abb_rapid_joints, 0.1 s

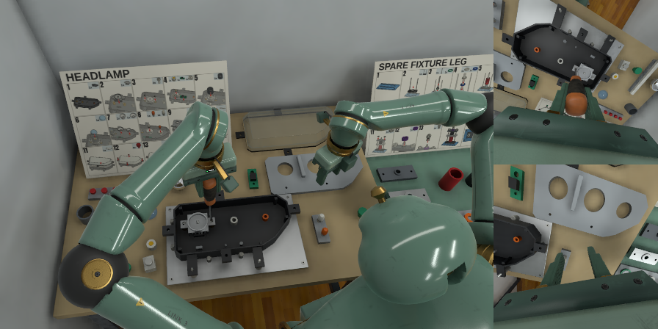R joints 135 29 -102 109 -98 101 -151, 478 -97 129, 1 0 -100, 27 -96 0, 44. L joints 149 42 -111 103 -96 112 -162, 503 210 199, 0 1 -100, 2 100 1, 29. Torso joints 170. Base. Camera 89 314 902, 52 -24 -82, -37 -93 4
T_ROB_R: MoveAbsJ [135.1,29.4,-102.4,109.1,-98.2,101.2,-150.9], vmax, fine, tool0;
T_ROB_R: g_MoveTo 44.5;
T_ROB_L: MoveAbsJ [148.5,42.3,-111.1,102.9,-96.4,112.4,-162.4], vmax, fine, tool0;
T_ROB_L: g_MoveTo 28.8;
Set_torso [169.9];
Set_base [0.0,0.0,0.0];

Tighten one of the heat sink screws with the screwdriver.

T_ROB_L: MoveAbsJ [148.9,42.4,-111.1,102.9,-96.4,112.8,-163.2], vmax, fine, tool0;
T_ROB_L: g_MoveTo 0.1;
